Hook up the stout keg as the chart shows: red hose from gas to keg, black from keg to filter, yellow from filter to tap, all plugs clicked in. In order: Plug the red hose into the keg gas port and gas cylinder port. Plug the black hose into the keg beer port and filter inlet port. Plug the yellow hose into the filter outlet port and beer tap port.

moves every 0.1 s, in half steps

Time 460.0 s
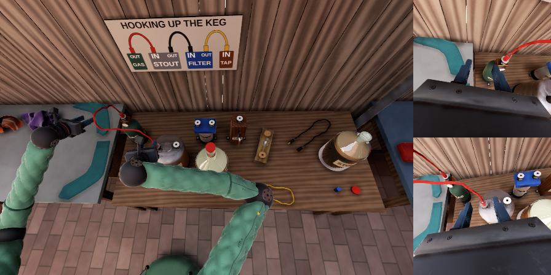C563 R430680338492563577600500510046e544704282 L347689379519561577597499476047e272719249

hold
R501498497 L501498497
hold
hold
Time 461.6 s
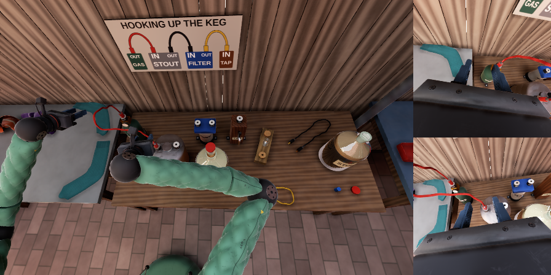C563 R431664338492563577600500510046e544689282 L348672379519561577597499476047e272704250

R497460497e496468500 L499460498e508464503
R497456497e498464501 L499456498e506460504
R499454496e496464501 L499456496e506462504
R499456498e498466501 L499458496e506464504
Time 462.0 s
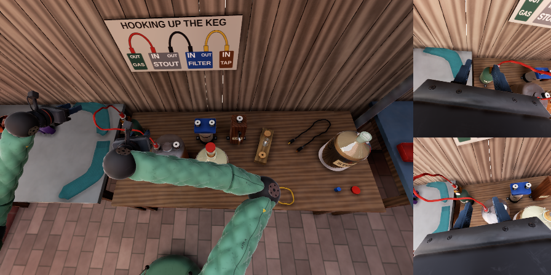C563 R431654338492563577600500510046e544680282 L348663379519561577597499476047e272695250

R499460498e497468499 L499460496e508464503
R499458496e497466499 L499458496e508462503
R499452496e496460501 L499450496e507458506
R499454496e494464502 L497454497e507460506
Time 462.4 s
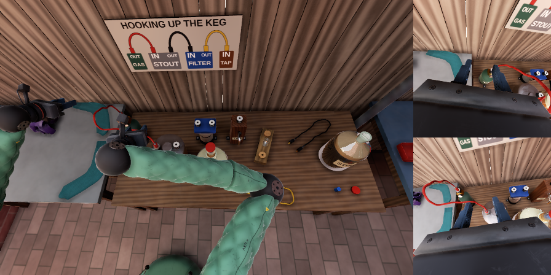C563 R431645338493563577600500510046e544670282 L348653379519561577597499476047e272686250

R497458497e494470502 L497460497e508464503
R497454497e494464502 L499456498e509460505
R499456496e498464501 L499456498e509460505
R499460496e497466499 L499458496e508462503
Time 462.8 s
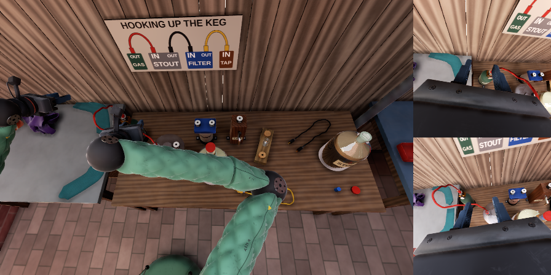C563 R431637338493563577600500510046e544662282 L348645379519561577597499476047e272677250

R499456496e496464501 L499456496e508460503
R499454496e496462501 L499454496e506458504
R497460497e496466500 L499460496e508464503
R497468497e497472499 L499468496e507468501
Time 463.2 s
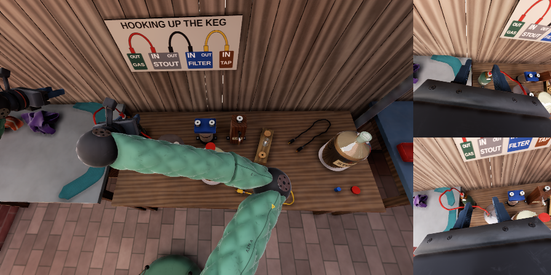C563 R431628338492563577600500510046e544653282 L348636379519561577597499476047e272668250

R499480496e497484499 L499480496e507480501
R499488496
hold
L497496499
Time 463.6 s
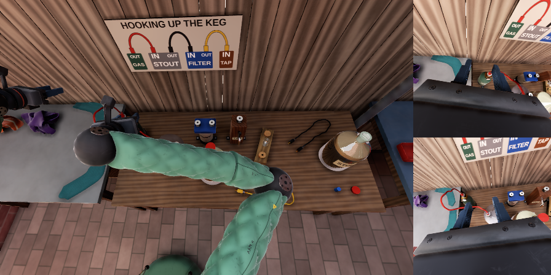C563 R431627338493563577600500510046e545650282 L348635379519561577597499476047e272666249

hold
hold
hold
B500498500
B499496501
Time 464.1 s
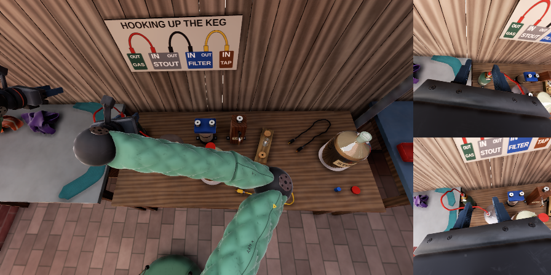C563 R431627338493563577600500510046e545650282 L348635379519561577597499476047e272666249

B498493501
B498489501
B498486502
B497483503
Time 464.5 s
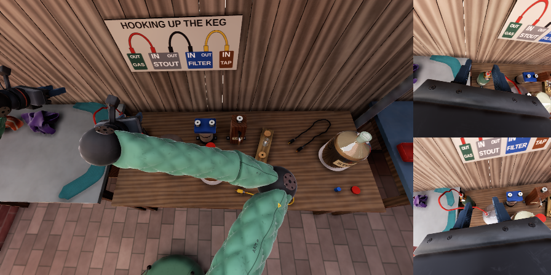C563 R435627338492563577599500510046e549650282 L351635379519561577597499477047e276666249

B496480503
B496477503
B496474504
B495471504
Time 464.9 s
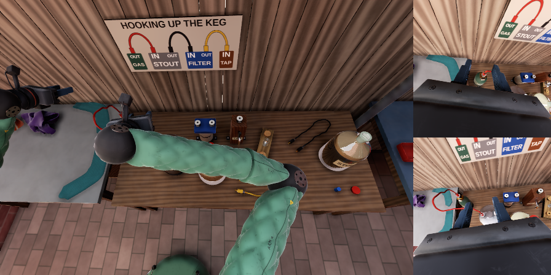C563 R443627339491563577599500511046e558650284 L359635379518561577598499478047e285666248

B494469504
B494466505
B493464505
B493462506
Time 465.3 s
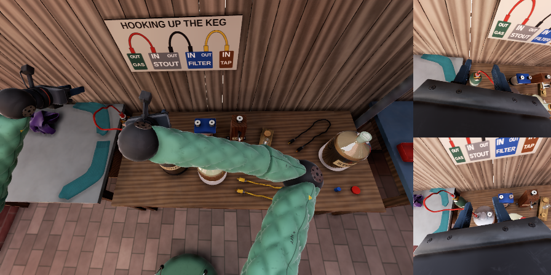C563 R455627340490563577599500513046e571650287 L371635379517561578598499479047e299666247

B493459506
B492456506
B492454507
B492452507
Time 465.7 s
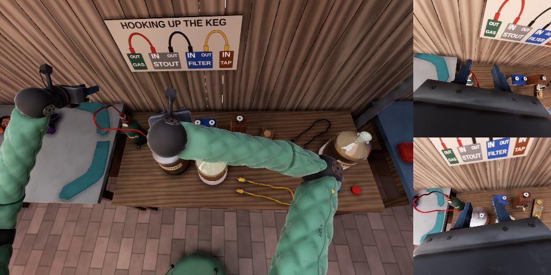C563 R470627342489563576599500515046e587650291 L385635379515561578598499481047e316666246

B491450507
B490449507
B490448507
B490445508
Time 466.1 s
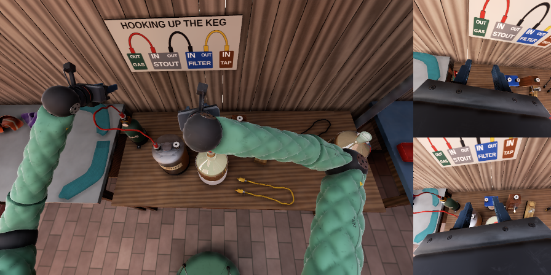C563 R489627344487563576599500517046e607650296 L403635379514561578599499483047e337666245

B491445508
B490444508
R497498499 B489442508
B490440509
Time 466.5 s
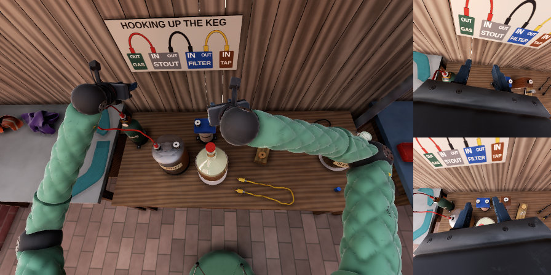C563 R509627348485564576598500519046e628650302 L422635380512561579599499486047e360666244

B490440509
B489440508
B489439508
B490440509
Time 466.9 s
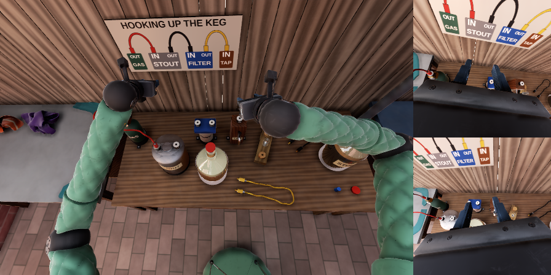C563 R528627351483563575598500522046e651650310 L441635382510561579599499488047e384666244

B489439509
B489440508
B490441509
B490441509
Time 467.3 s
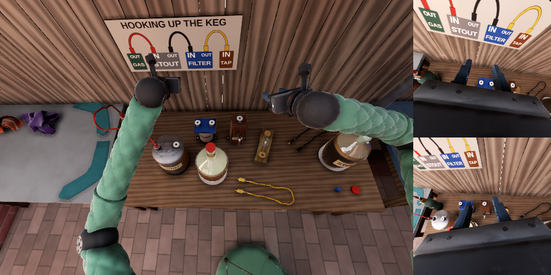C563 R552627356481563575597500525046e673650318 L464635384507561579600499491047e408666245

B489441508
B489442508
B490444508
B491445508
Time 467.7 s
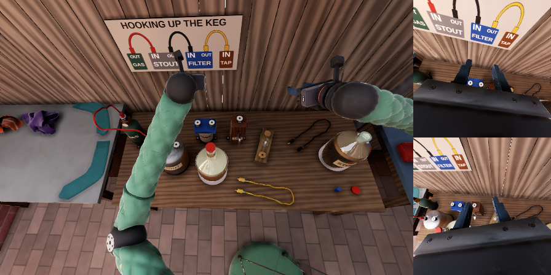C563 R573627361479563574596500527046e694650326 L484635387505561579600499494047e432666246

B491446508
B491448508
B491448508
B491450507
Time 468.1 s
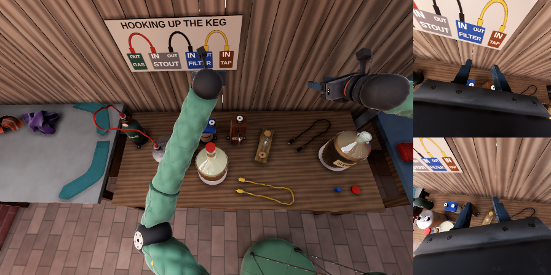C563 R591627366477563574596500530046e713650334 L501635390503561579600499496047e453666248

B491454506
B492454506
B493457507
B493460506
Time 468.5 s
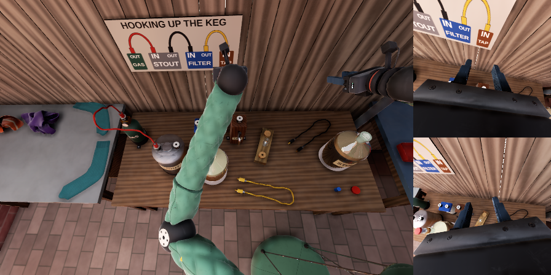C563 R607627371476563573595500531046e730650341 L517635392502561579600499498047e471666249

B493462505
B493465505
B494466505
B495469505
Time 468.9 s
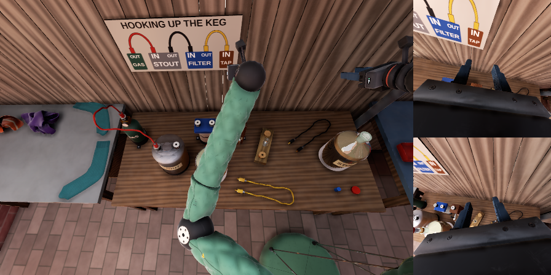C563 R619627375475563573594500533046e743650347 L529635395501561580600499500047e485666251

B495472504
B495475504
B496478503
B497482503
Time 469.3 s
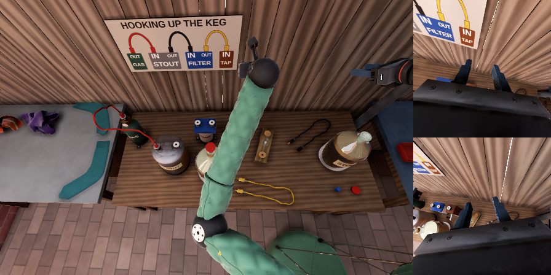C563 R628627378474563573594500534046e752650351 L537635397500561579600499501047e495666252

B497484502
B497487502
B498491502
B499494501
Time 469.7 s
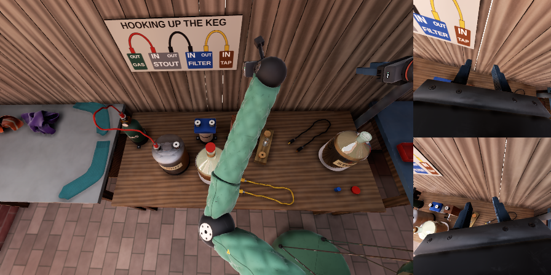C563 R633627379473563573594500535046e756650353 L542635398499561579600499502047e501666253

hold
hold
hold
hold
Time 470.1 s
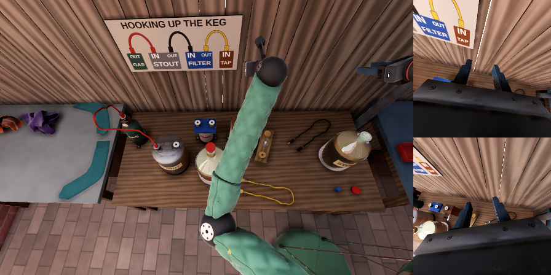C563 R633627379473563573594500535046e757650353 L542635398499561579600499502047e501666253

hold
hold
Re501490502
Re512468504
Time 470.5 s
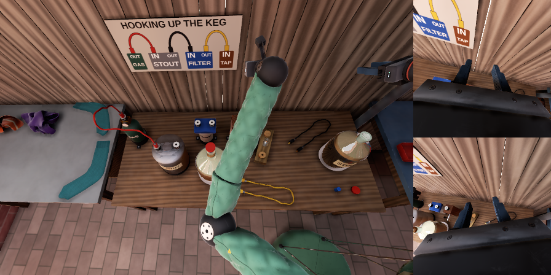C563 R633627379473563573594500535046e758649353 L542635398499561579600499502047e501666253

Re517456504
Re519452503
Re520452503
Re518452501
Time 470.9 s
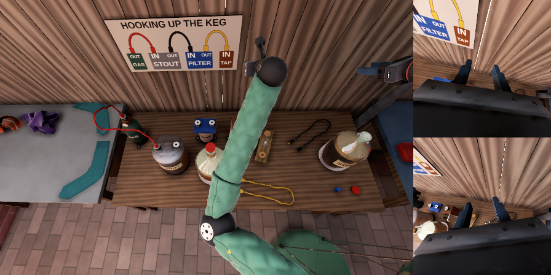C563 R633627379474563573594500534046e763637354 L542635398499561580600499502047e501666253

Re513456501
Re513454501 L499498496
Re509456501
Re509460501
